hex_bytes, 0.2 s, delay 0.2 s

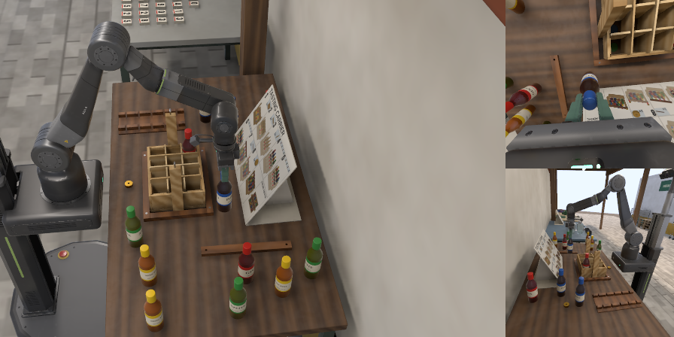R -40 1279 1240, 0 100 0, -14 0 99, 25. Base. Camera 1500, 3 71 70, 100 -4 0

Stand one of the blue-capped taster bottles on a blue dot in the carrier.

9059F571F8047FD993FFE800800800
